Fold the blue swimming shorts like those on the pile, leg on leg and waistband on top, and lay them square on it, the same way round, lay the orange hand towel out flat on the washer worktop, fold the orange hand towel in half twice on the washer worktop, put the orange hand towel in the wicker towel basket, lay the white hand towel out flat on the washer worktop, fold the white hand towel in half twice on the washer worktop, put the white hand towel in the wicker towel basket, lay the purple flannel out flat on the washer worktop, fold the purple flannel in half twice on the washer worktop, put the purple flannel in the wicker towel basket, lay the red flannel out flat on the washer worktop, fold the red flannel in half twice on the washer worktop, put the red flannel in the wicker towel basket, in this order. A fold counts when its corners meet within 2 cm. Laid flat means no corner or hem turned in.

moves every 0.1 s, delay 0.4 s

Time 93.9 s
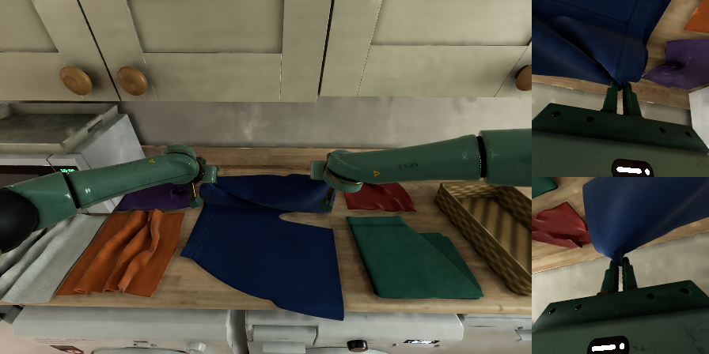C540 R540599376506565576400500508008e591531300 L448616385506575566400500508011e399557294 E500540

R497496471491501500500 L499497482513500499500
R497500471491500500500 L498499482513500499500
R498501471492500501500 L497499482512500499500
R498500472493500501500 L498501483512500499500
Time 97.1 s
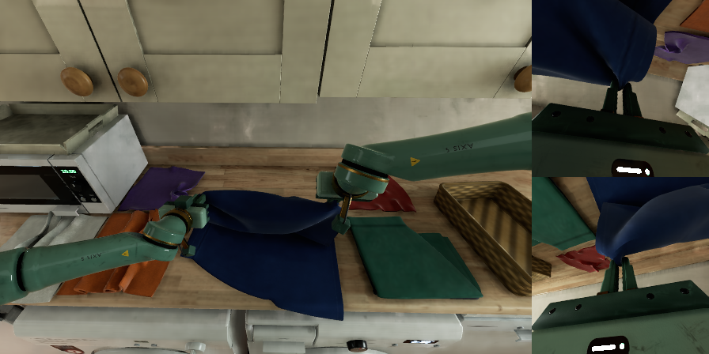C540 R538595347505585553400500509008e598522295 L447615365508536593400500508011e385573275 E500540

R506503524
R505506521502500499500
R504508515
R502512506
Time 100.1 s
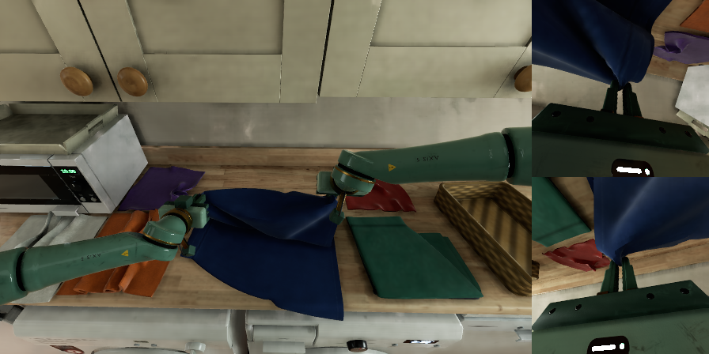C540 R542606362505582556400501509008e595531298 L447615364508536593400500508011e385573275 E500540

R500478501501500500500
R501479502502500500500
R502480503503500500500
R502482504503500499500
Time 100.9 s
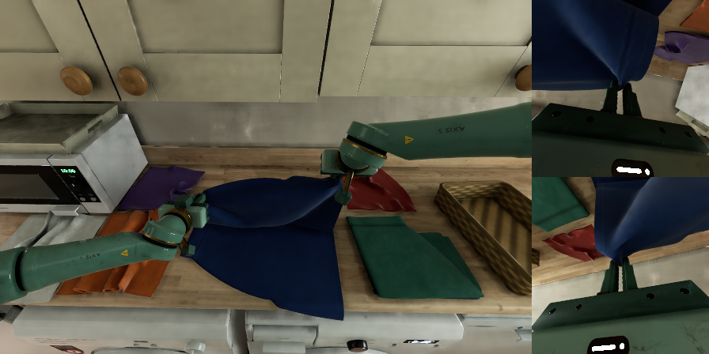C540 R543590363505580560400500508008e597522296 L447615364508536593400500508011e385573275 E500540

hold
hold
hold
hold
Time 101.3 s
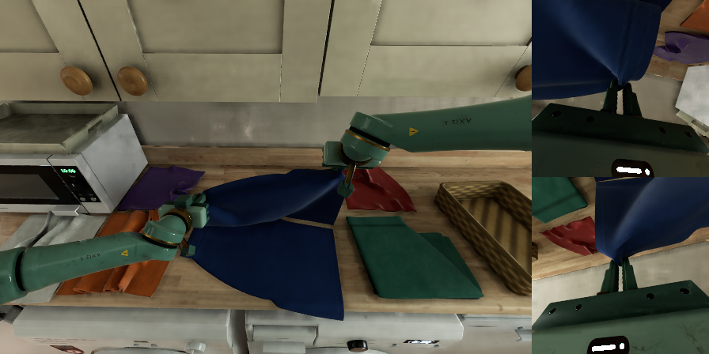C540 R543585365506578563400500508008e598520295 L447615364508536593400500509011e385573275 E500540

hold
hold
hold
hold
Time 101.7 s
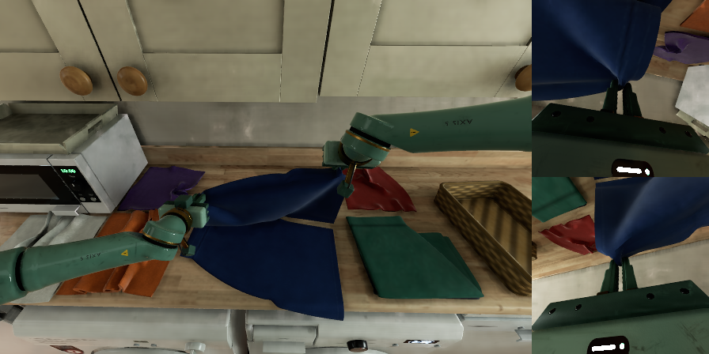C540 R543585365505577563400500508008e598520295 L447615364508536593400500509011e385573275 E500540

hold
hold
hold
hold
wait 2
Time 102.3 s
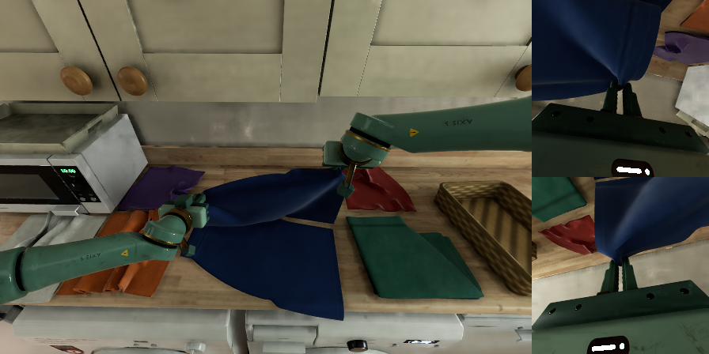C540 R543585365505577563400500508008e598520295 L447615364508536593400500509011e385573275 E500540

R500505498499500500500 L499500498
R500511497498500500500 L499501498
R499515496497501500500 L499503497
R499517495497500500500 L499504496
R499516491497500500500 L498503495501499500500
R499514488497500500500 L498503495
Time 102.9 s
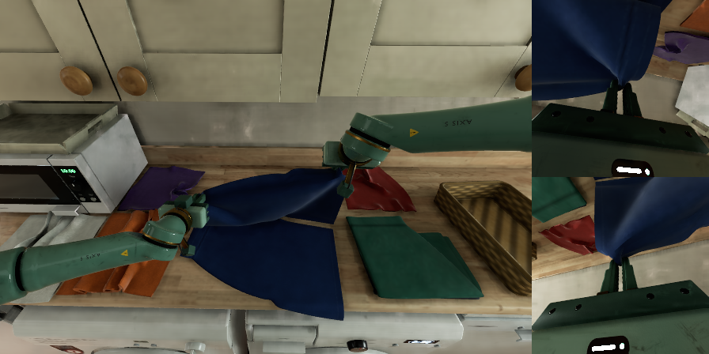C540 R543587365505578562400500508008e598521295 L446615364508536593400500508011e385573275 E500540

R498511484497500500500 L499502495501500500500
R498511481497500500500 L499503495501500500500
R498511481497500500500e502500499 L499503494502500500500
R498512482496500501500e502500499 L499504494
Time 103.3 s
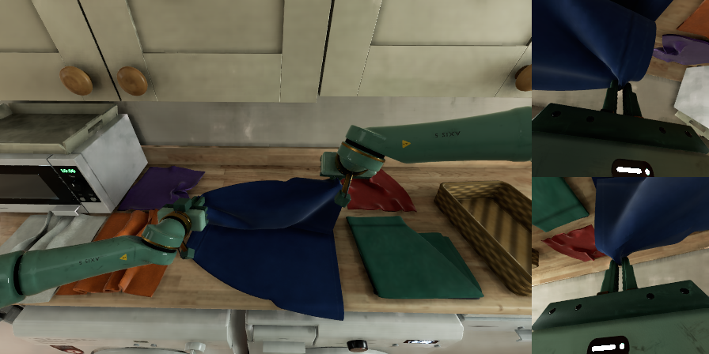C540 R543594362505581559400501509008e597524296 L446616363507536593400500508011e384574273 E500540

R498511482496500501500 L499504495
R498512482497501500500 L499505495501500500500
R498512483497500500500 L499504494
R498512483497500500500 L499504494501500500500
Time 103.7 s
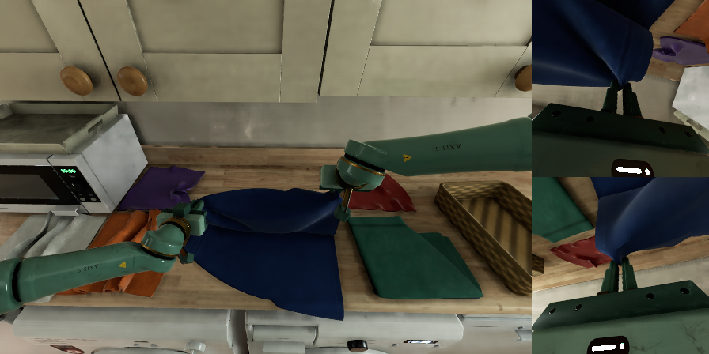C540 R542599355505583555400501508008e598525296 L445618361508534594400500508011e384575272 E500540

R499510485497500500500 L499504495502500500500
R499508487497500500500 L499504495
R499506491 L499503496
R499504493499500500500 L499502498
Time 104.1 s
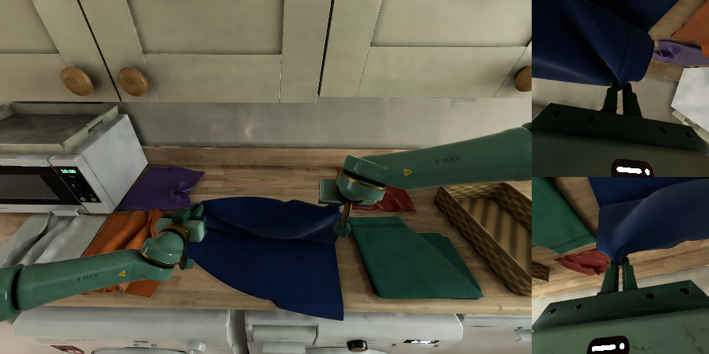C540 R541605348505586551400500509008e599527296 L445620358508533594400500508011e384577270 E500540

R499502496
L500500499
hold
hold
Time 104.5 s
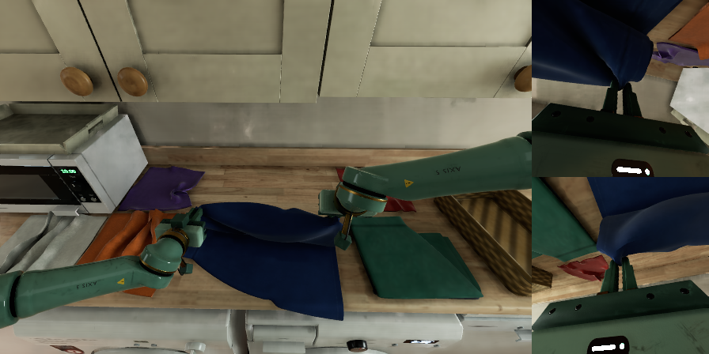C540 R541608343505587548400500509008e599529296 L445622357508532595400500508011e384578269 E500540

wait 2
L500499500
R500499501 L500499501 B499500500
R500499503 L500499503 B497500500
R500500504 L500499504 B496500500
R500500504 L500499505 B494500500
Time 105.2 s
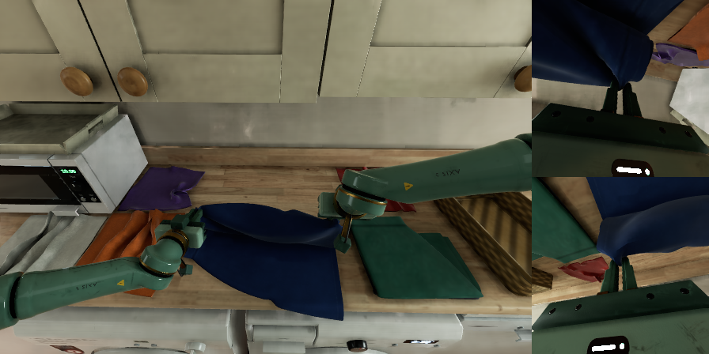C540 R540608342504588548400500509008e599529296 L445622357508532595400500508011e384578269 E500540

R500499506 L500499507 B493500501
R500499508 L500499508 B492500501
R500499509 L500499509 B490500500
R500500510 L500500510 B489500500
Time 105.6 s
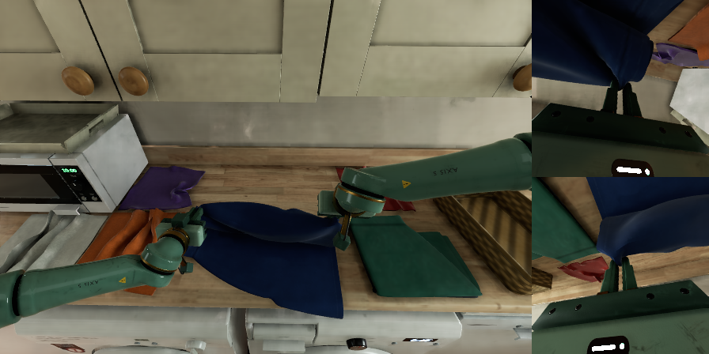C540 R540609344504588548400500508008e598529296 L445622359508532595400500508011e384578270 E500540

R500499511 L500499511 B488500500
R500499513 L500499512 B487500500
R500499513 L500499513 B486500500
R500499514 L500499514 B485500500
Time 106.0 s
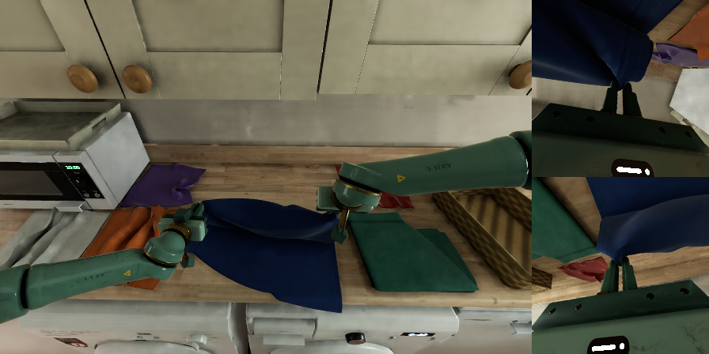C540 R540609348505588548400501509008e598529297 L445622362508532595400500508011e385578272 E500540

R500499515 L499499515 B485500500
R500499515e494499503 L500499515 B484500500
R500499516e492498504 L500499516 B484500500
R500499515 L500499515 B483500500
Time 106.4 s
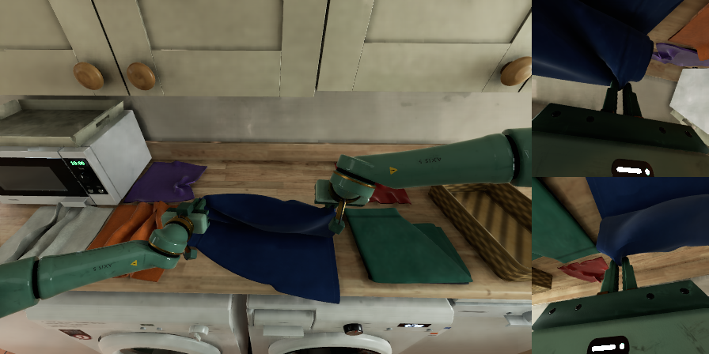C540 R540609354505588548400501509008e596530299 L445622368508532595400500508011e388577275 E500540

R500499515 L500500516 B483500500
R501499516 L499499516 B483500500
R500499516 L500499516 B483500500
R500499516 L500499516 B483500500
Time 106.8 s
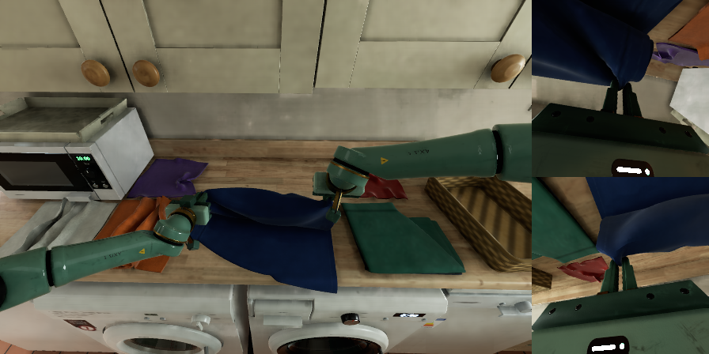C540 R540609362505588548400501509008e592531300 L445622376508532595400500508011e391577279 E500540

R500499516 L500499515 B484500500
R500499515 L499499515 B484500500
R500499515 L500499515 B484500500
R500499514 L500499514 B485500500
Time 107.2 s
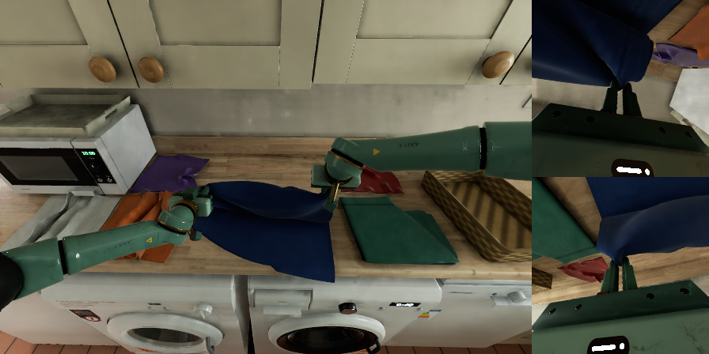C540 R540609369505588548400501509008e589532301 L445622383508532595400500508011e395576282 E500540

R500499513 L500500512 B486500500
R500499512 L500500512 B487500500
R500499511 L500499512 B488500500
R500499510500500500500 L500499510 B489500500
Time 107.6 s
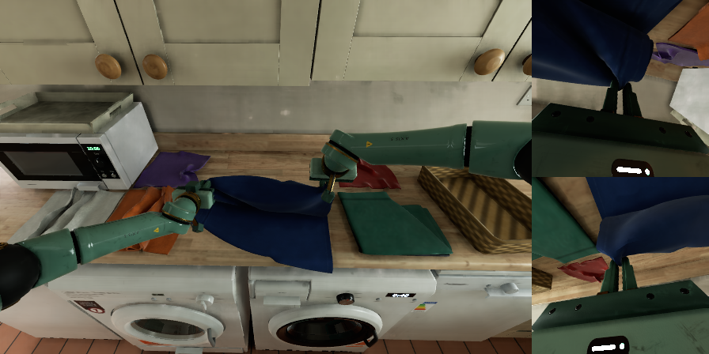C540 R540608376505588548400501509008e585534303 L444622390508532595400500508011e400576286 E500540

R500499509 L500499508 B491500500
R500499508 L500499507 B492500500
R500500507 L499500507 B493500500
R500500505 L500500506 B494500500
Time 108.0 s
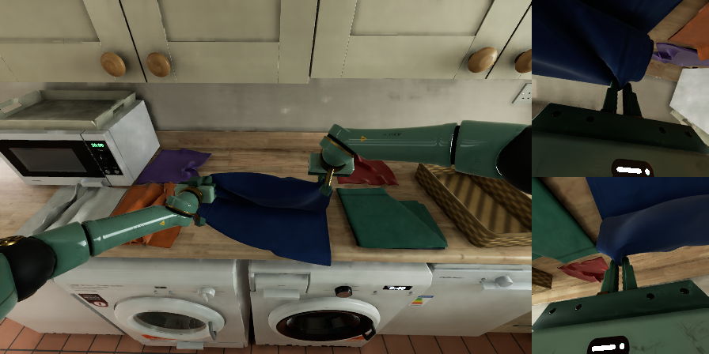C540 R540608381505588548400501509008e582536304 L444622395508532595400500508011e403575288 E500540

R500499503 L500499504 B495500500
R500499502 L500499502
R500499501 B499500500
hold
